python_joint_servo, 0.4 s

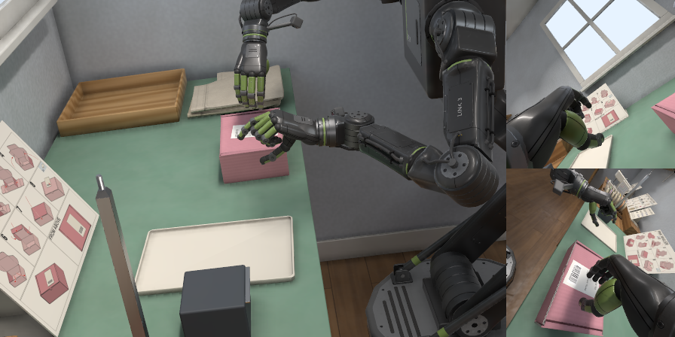R joints 88 42 -86 103 98 -57 -23, 469 -65 916, 8 -2 -100, 17 99 0, 43, tips 15 18 124, 21 76 126, 4 76 125, -12 77 122, -27 78 109. L joints 18 59 -49 133 136 60 -91, 486 218 923, 85 0 -53, -53 2 -85, 38, tips 15 -11 124, 15 -83 126, 7 -44 74, -10 -40 66, -22 -39 59. Torso joints 348. Base. Camera 416 1632 1598, 5 -89 -46, -99 1 -14
right.servo_j([1.529, 0.727, -1.494, 1.797, 1.708, -0.992, -0.402])
right.gripper.move(0.043)
right.move_thumb(0.015, 0.018, 0.124)
right.move_index(0.021, 0.076, 0.126)
right.move_middle(0.004, 0.076, 0.125)
right.move_ring(-0.012, 0.077, 0.122)
right.move_little(-0.027, 0.078, 0.109)
left.servo_j([0.321, 1.023, -0.858, 2.326, 2.376, 1.048, -1.593])
left.gripper.move(0.038)
left.move_thumb(0.015, -0.011, 0.124)
left.move_index(0.015, -0.083, 0.126)
left.move_middle(0.007, -0.044, 0.074)
left.move_ring(-0.010, -0.040, 0.066)
left.move_little(-0.022, -0.039, 0.059)
torso.move(0.348)
base.move(0.000, 0.000, 0.000)

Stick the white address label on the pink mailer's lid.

right.servo_j([1.542, 0.867, -1.419, 1.706, 1.862, -1.109, -0.544])
right.move_index(0.021, 0.076, 0.125)
right.move_little(-0.027, 0.079, 0.109)
left.servo_j([0.318, 1.022, -0.856, 2.326, 2.374, 1.047, -1.594])
left.move_thumb(0.015, -0.010, 0.124)
left.move_ring(-0.010, -0.040, 0.065)
left.move_little(-0.021, -0.039, 0.059)
torso.move(0.349)
